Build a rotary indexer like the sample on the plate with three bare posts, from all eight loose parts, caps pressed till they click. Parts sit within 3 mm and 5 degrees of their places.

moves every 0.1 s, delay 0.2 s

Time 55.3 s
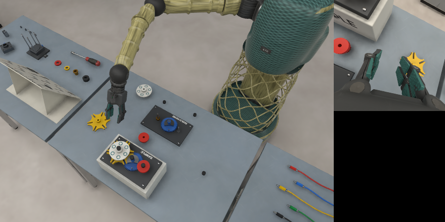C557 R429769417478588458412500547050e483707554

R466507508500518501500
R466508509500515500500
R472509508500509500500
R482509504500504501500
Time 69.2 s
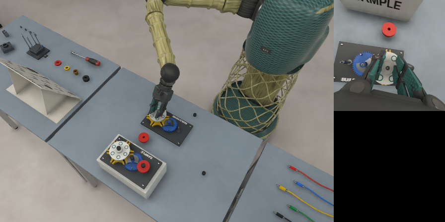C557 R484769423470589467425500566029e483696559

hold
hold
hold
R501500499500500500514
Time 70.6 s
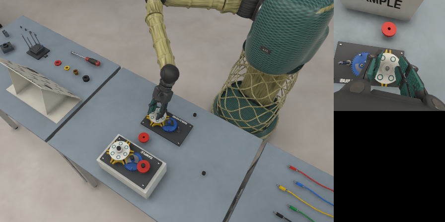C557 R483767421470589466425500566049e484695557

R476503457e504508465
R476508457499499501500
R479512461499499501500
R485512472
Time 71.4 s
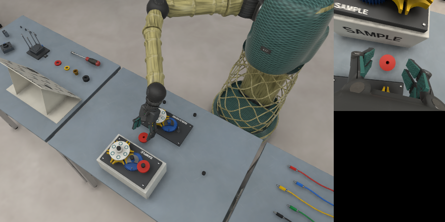C557 R468771395470589465424499565082e487699534

hold
R499507499
R498514498
R497516497
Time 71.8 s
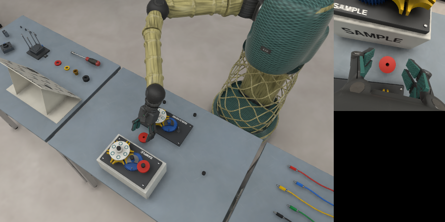C557 R468772395470588464423500564082e487700534

R498514497
R499511497
R499509498
R499505499
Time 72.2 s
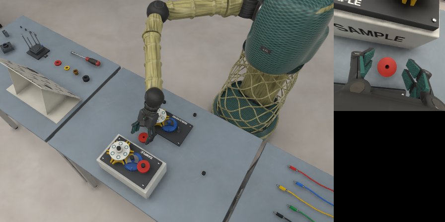C557 R467779394470589464423500564082e487703532

hold
hold
R501499500500501501460
R501499500500501500460
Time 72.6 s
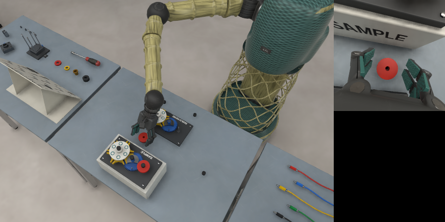C557 R466781393470589464423500564082e487704532

R501499500500500500460
R500500500500500500460
R500500500500500500490
R500500500500500500490
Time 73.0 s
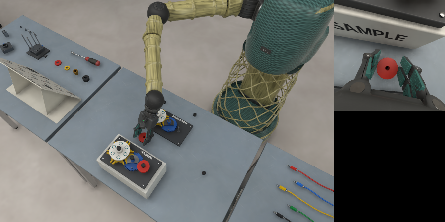C557 R466780393470588464423500564052e487703532

R500500500500500500490
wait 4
R502491500
R506481501500499500500
R519475505500496500500
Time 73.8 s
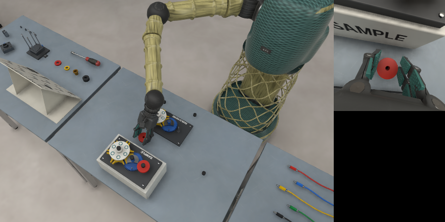C557 R466780393470588464424500564052e487703532

R533475509500493500500
R543476511500491500500e497490516
R548480512500490500500
R550484513500489500500
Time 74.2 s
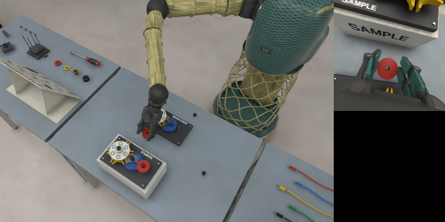C557 R474771395472588462420500560052e487698536

R552486513501489499500
R550489513501490499500
R546492512500491500500
R535499509500494500500
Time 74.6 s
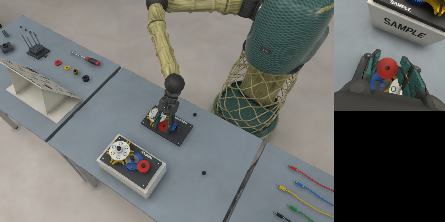C557 R498763401478588458411500546052e486693543

R523503505501497499500e500502499
R511503502e500504498
hold
hold
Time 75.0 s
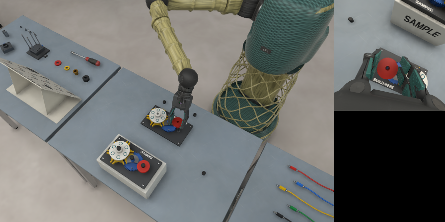C557 R511763405482588457408500539052e486693543

R501500500
hold
hold
hold
R501500500
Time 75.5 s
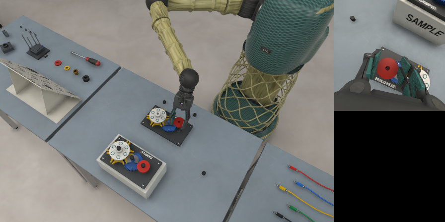C557 R511763405482588457408500539052e486693543

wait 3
R501506499
R501511499
R501513499
R501512499
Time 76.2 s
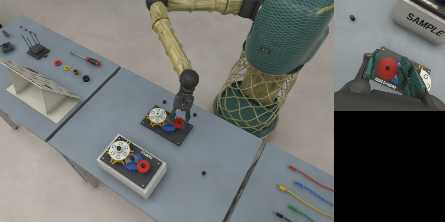C557 R511766404482589457408500539052e486694543

R500513500
R501516499
R501516500
R501513500
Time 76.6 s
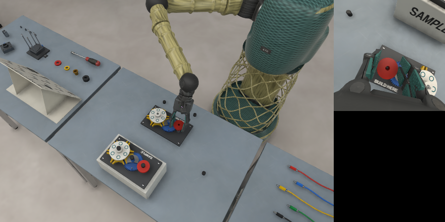C557 R511772404482589457408500539052e486697542

R501511499
R501508499
R501504499
hold
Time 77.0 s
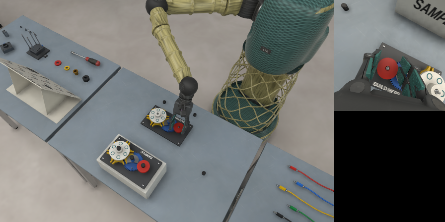C557 R511777405482589457408500539052e485699541

hold
R501502499500500500510
hold
hold
hold
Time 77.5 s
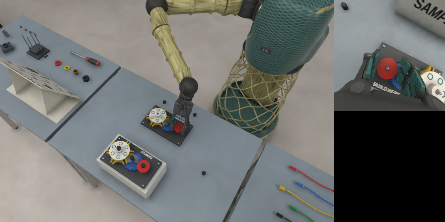C557 R512777404482589457408500539062e485699541

hold
hold
hold
hold
hold
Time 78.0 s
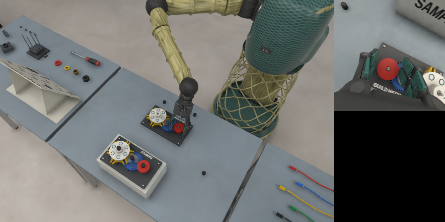C557 R512777404482588457408500539062e485699541

R500499500
hold
R500499501
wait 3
R501492499
R502485497500500500484
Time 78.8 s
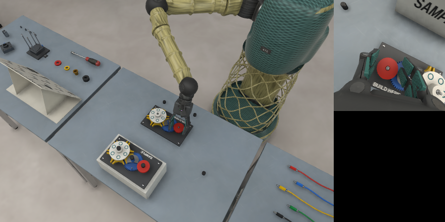C557 R511777405482588457408500539062e485699541

R506483489e503495490
R512487479500499500500e505496481
R518493468e509499467
R523496460500498500500
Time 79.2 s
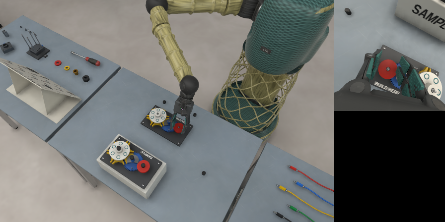C557 R513771401482588457408500539046e487696537

R525499457
R525501456499498501500
R525503456499498501500
R524504456499498500500
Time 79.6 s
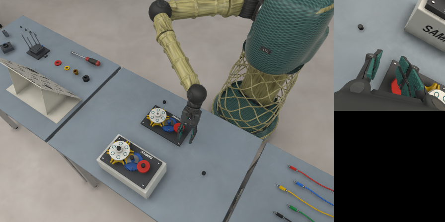C557 R523770384483589457407500536046e493696518

R524506457499498500500e521509458
R524507458499498500500e522510460
R522508460499498500500e523511461
R519508464
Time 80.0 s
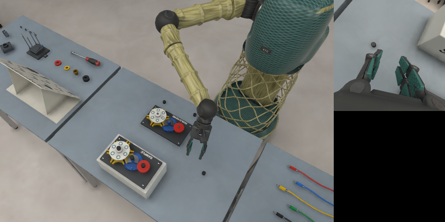C557 R533772365484588456406500533046e502699499

R514509474499499500500
R508508483
R503504492
hold
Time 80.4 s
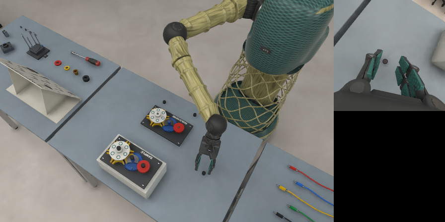C557 R540776351486588456405500532046e509703488

hold
R500507500
R500514499
R499517498
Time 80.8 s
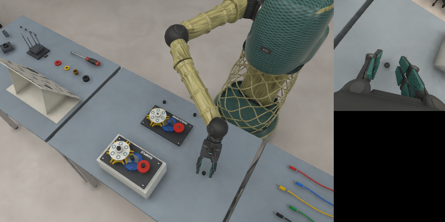C557 R541777350485588455405500532046e510703488

R499515497
R500512497
R500509498
R500505499
